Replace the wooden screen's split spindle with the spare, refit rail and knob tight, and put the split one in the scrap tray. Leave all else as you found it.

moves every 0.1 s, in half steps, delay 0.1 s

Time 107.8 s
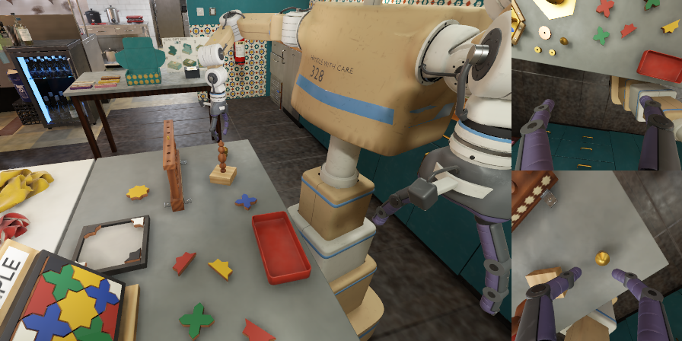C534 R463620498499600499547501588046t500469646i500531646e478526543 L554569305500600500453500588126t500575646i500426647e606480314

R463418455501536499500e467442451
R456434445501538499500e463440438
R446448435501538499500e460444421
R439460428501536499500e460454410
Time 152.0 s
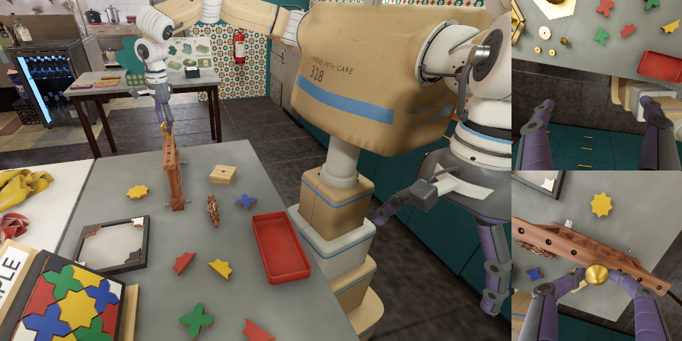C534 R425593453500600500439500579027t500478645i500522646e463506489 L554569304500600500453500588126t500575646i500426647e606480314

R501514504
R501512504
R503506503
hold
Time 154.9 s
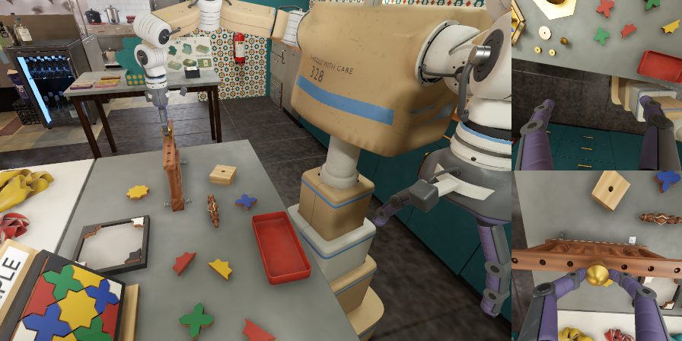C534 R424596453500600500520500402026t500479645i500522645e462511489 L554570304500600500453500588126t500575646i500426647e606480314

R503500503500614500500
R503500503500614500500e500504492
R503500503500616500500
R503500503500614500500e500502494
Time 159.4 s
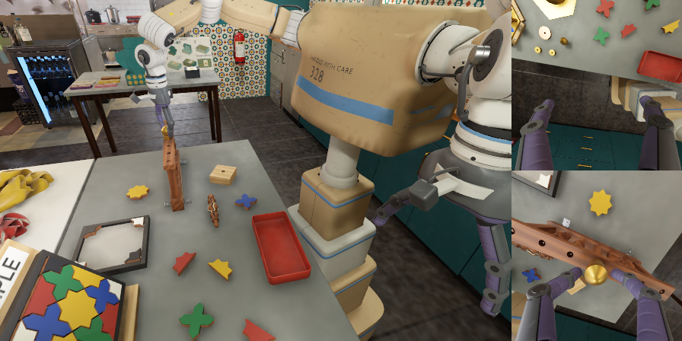C534 R424596454500600501439500579043t500469646i500530647e464505488 L554570304500600500453500588126t500575646i500426647e606480314

hold
R501498501497502500500t500505500i500494500
R503498503499504499500t500505500i500494500
R503498503500504500500t500505500i500494500
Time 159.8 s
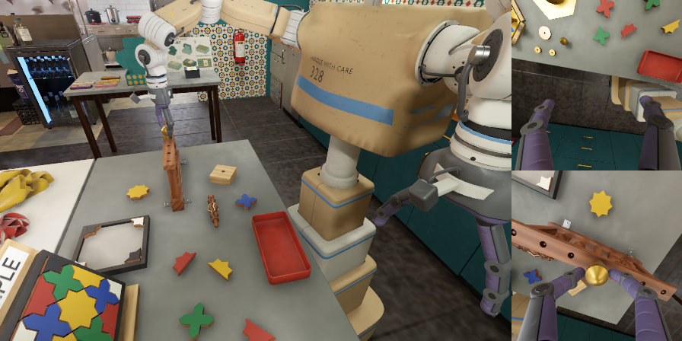C534 R424596453500600499440500580033t500475646i500524647e464505488 L554570304500600500453500588126t500575646i500426647e606480314

R503498503500504500500t500505500i500499500
R503498503500508500500t500515495i500477491
R503498503500516500500t500529485i500457475
R503498503500536500500t500539475i500445458
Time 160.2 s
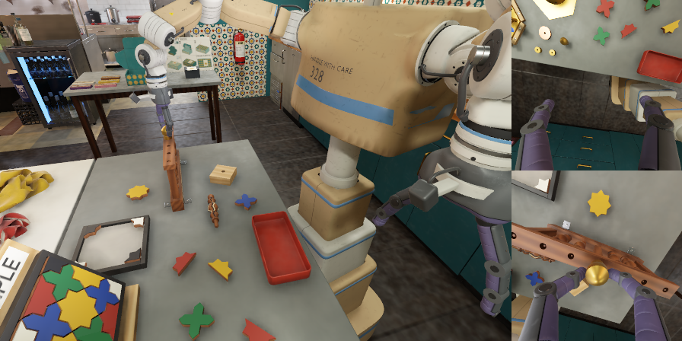C534 R424596453500600500444500583028t500478646i500523647e463506488 L554570304500600500453500588126t500575646i500426647e606480314

R503498503500558500500t500538477i500446460
R503496503500584500500t500538477i500446460
R501496504500604500500
R501496504500610500500
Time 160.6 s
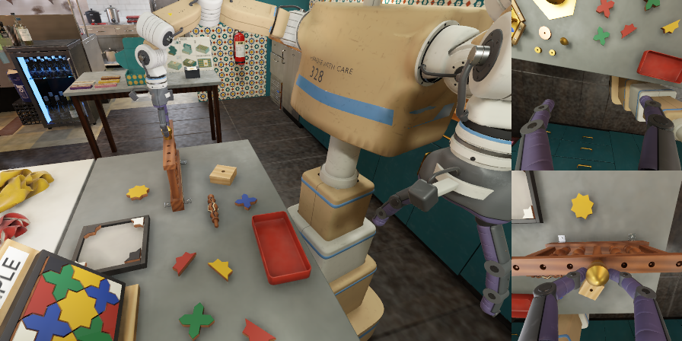C534 R424596453500600500488500599026t500479645i500522646e463508489 L554570304500600500453500588126t500575646i500426647e606480314

R503496503500614500500
R503496503500614500500e499512496
R503496503500614500500e500504494
R503496503500616500500e501498496
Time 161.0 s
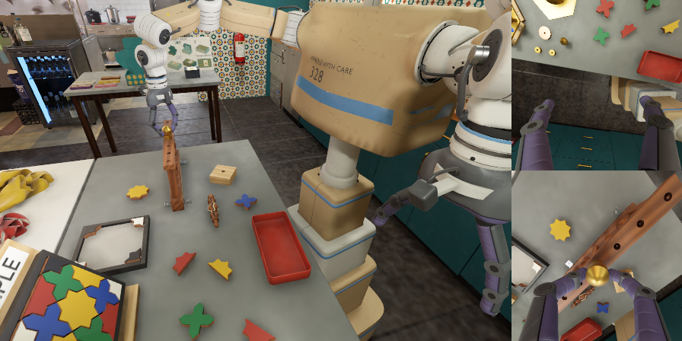C534 R424596453500600500564500577026t500479645i500522646e462511489 L554570304500600500453500588126t500575646i500426647e606480314

R503496503500614500500
R503496503499614499500e500504494
R504496501497616500500e500500497
R504496501500616500500e501498496
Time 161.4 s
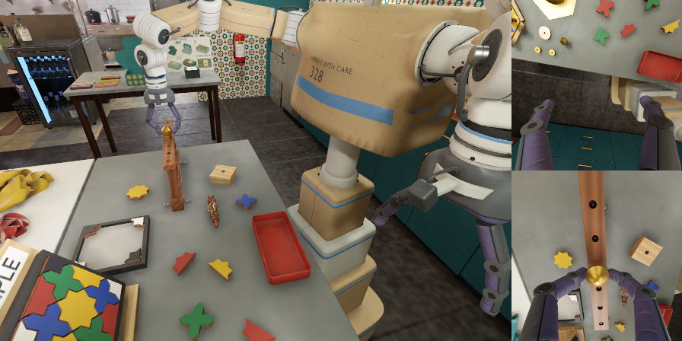C534 R424597453500600500600500506026t500479645i500522646e462512489 L554569304500600500453500588126t500575646i500426647e606480314

R504496501500614500500e501498493
R504496501500612500500
R504496501500612500500e500502492
R504496501500616500500
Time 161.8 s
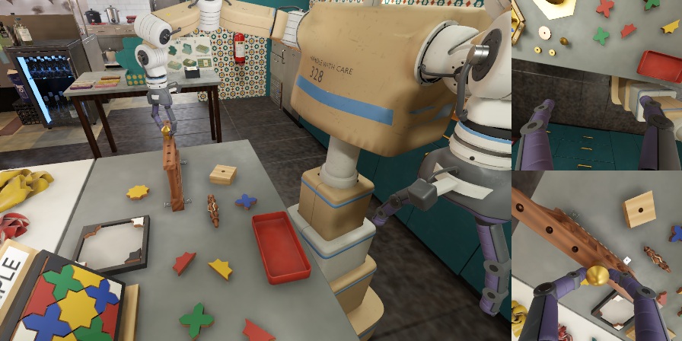C534 R424597453500600500573500432026t500479645i500522646e462511490 L554569305500600500453500588126t500575646i500426647e606480314

R503496500500614500500e501498490
R503496500499616499500
R503496500500616500500e501498490
R503496500500614500500
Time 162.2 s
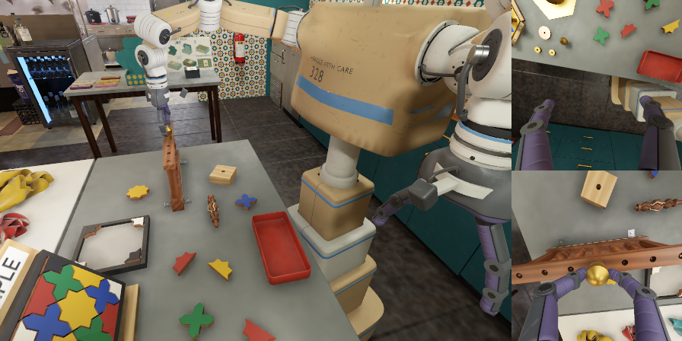C534 R424597454500600500500500400026t500479645i500522646e462511489 L554569305500600500453500588126t500575646i500426647e606480314

R503496500500614500500e501498496
R501496501499616501500e500500494
R501496501500614500500e501498493
R501496501499614499500
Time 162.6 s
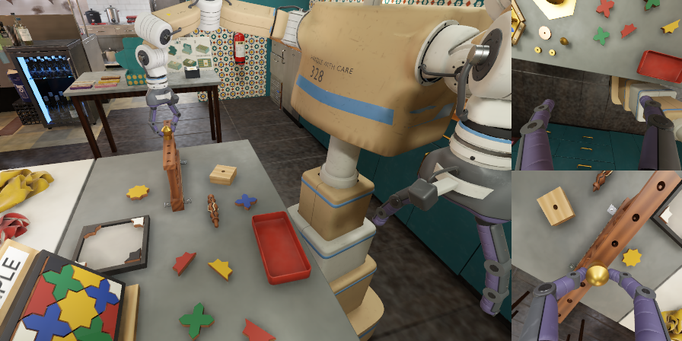C534 R424597453500600500427500431026t500479645i500522646e462511489 L554569305500600500453500588126t500575646i500426647e606480314

R501496501500606500500e500506494
R501496501500572500500
hold
hold
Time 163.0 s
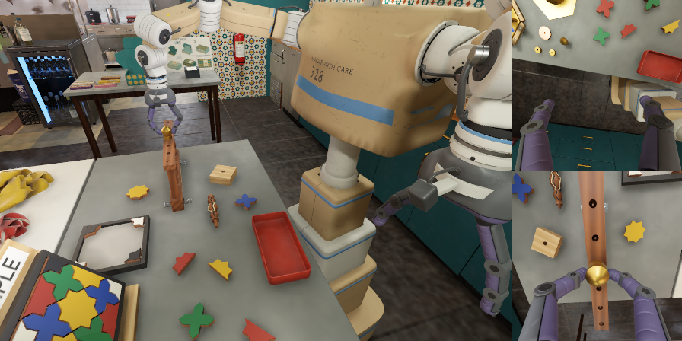C534 R424597453500600500401500485026t500479645i500522646e462512489 L554569304500600500453500588126t500575646i500426647e606480314

R501496501499500501500
hold
hold
R501496501500498500500t500530485i500455474
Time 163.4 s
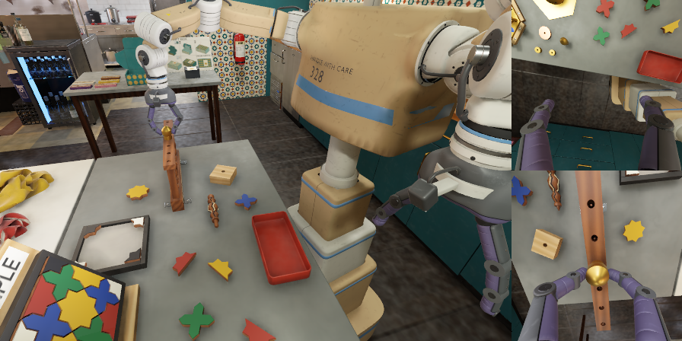C534 R424597453500600500401500486026t500479645i500522646e462512490 L554569305500600500453500588126t500575646i500426647e606480314

R501496501500496500500t500511496i500482494
Rt500499500i500501500
R501496501500492500500t500497500i500503500
R501498501500474500500t500496500i500505500
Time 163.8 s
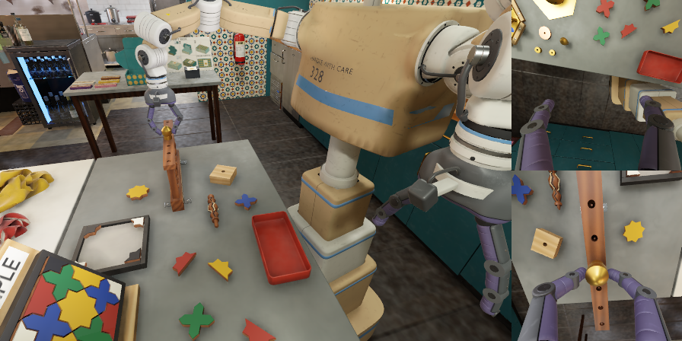C534 R424597453500600500401500484030t500477646i500523647e462512490 L554569304500600500453500588126t500575646i500426647e606480314

R503498503500450500500t500493500i500507500
R503498503500422500500t500493500
R503498503500398500500t500495500i500503500
R501498504500386500500t500499500
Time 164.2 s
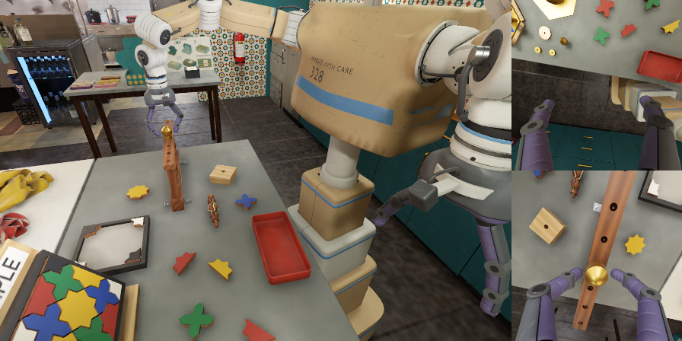C534 R424597453500600500416500445044t500469646i500530647e462511489 L554570304500600500453500588126t500575646i500426647e606480314

R504498504500382500500
R503498503499384501500
R503498503499382501500e501494493
R503498503501382501500e500502492
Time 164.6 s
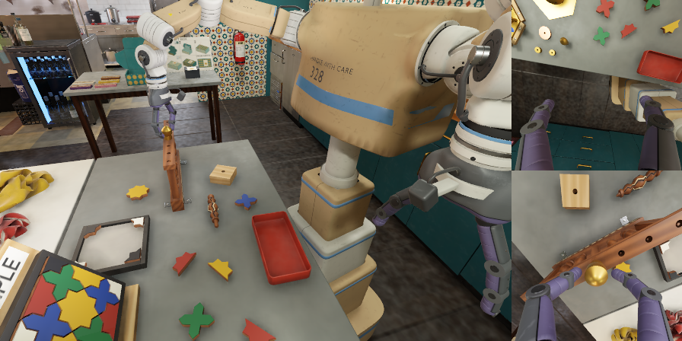C534 R424597453500600499484499401044t500469646i500530647e463508489 L554570304500600500453500588126t500575646i500426647e606480314

R503496503501384501500
R503498503500384500500e500502494
R503496503500382500500e499508496
R501498504500386500500
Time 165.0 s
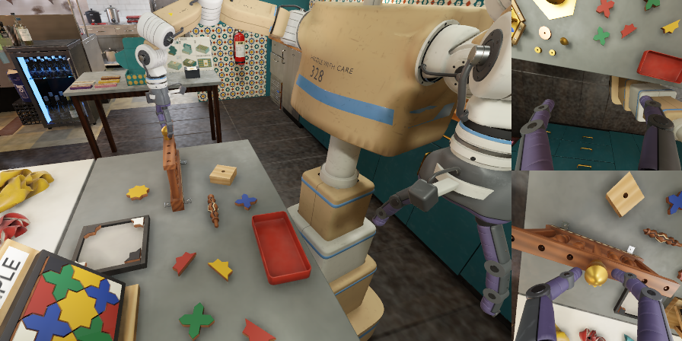C534 R424597453500600500562500422044t500469646i500530647e463507489 L554569304500600500453500588126t500575646i500426647e606480314

R500498503500384500500e500506492
R501498501500384500500
R503498503500382500500e500504494
R504496501499384501500
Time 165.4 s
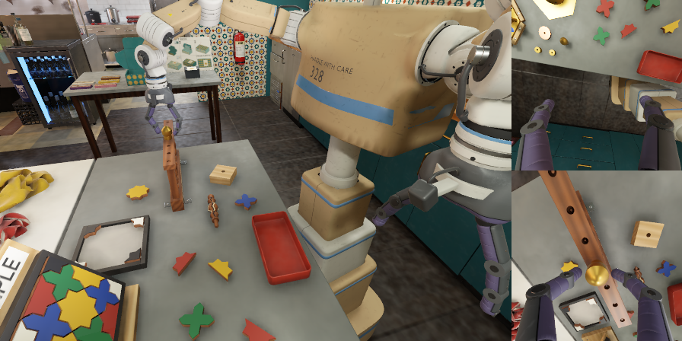C534 R424597453500600500600500494044t500469646i500530647e463508488 L554570304500600500453500588126t500575646i500426647e606480314

R503498503499386501500e500502497
R503498503500384503500e499506496
R501498504501384501500e499508493
R503498503500380500500
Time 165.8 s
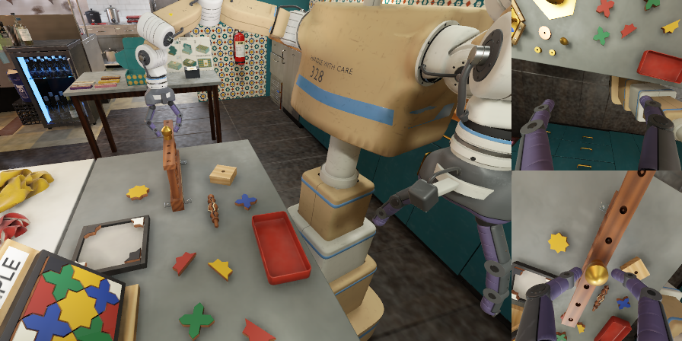C534 R424597453500600500573500569044t500469646i500530647e463507489 L554569304500600500453500588126t500575646i500426647e606480314

R501498501500382500500e500504492
R501496501499384501500e499508496
R503498503500384500500
R503498503500384500500e501500493
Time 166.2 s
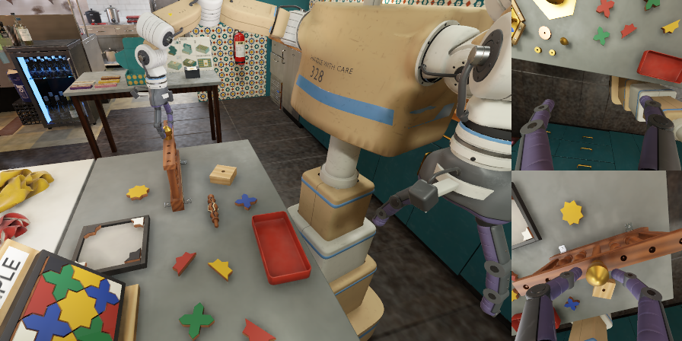C534 R424597453500600499497501600044t500469646i500530647e463508489 L554570304500600500453500588126t500575646i500426647e606480314

R503496503499392501500
R501498504499428501500
R503498503500472500500
hold
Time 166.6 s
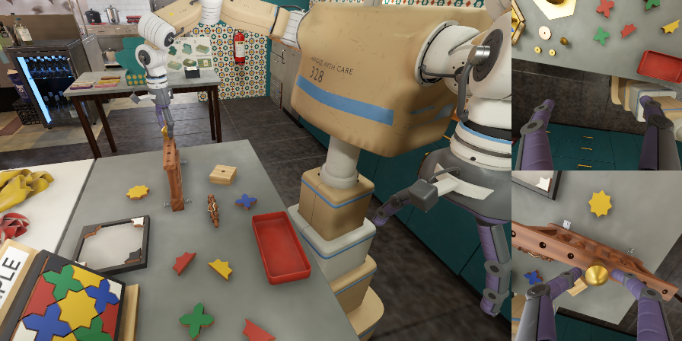C534 R424597453500600499440500580044t500469646i500530647e463506489 L554569304500600500453500588126t500575646i500426647e606480314

hold
R501498504500502500500t500504500i500495500
hold
R501498504500504500500t500504500i500495500
